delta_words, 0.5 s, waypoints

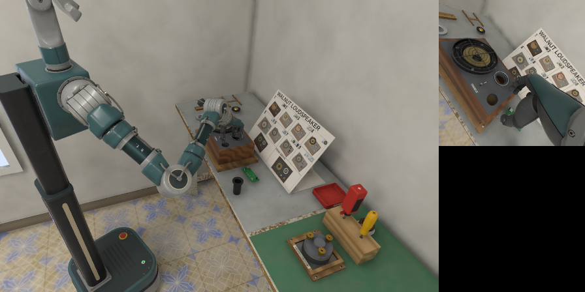R 69 735 1000, 0 100 1, 71 -1 71, 58, tips 15 10 125, 24 83 126, 6 83 126, -10 40 66, -21 39 59. Base. Camera 898, 2 62 79, 100 -3 0

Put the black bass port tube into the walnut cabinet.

R right 22 down 24 near 153 cw 12 tipleft 1 open 1t500500500i500500500m500500500r500500500l500500500 B500500500
